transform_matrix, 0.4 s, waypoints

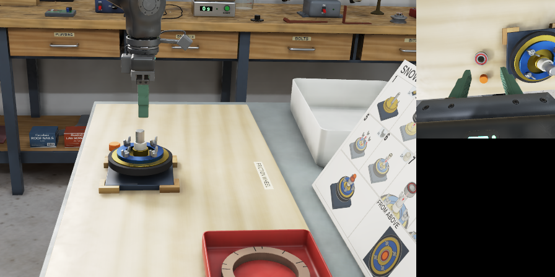R 532 123 116, 0 -1 -100, 2 -100 1, 53. Base. Camera 581 -1016 500, 7 93 -37, 100 -7 4
matrix: 1.000 0.020 -0.002 0.532 0.020 -1.000 -0.008 0.123 -0.002 0.007 -1.000 0.116; gripper: 0.053
base: 0.000 0.000 0.000

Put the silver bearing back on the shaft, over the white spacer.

matrix: 1.000 0.014 -0.004 0.532 0.014 -1.000 -0.006 0.135 -0.004 0.006 -1.000 0.058; gripper: 0.052
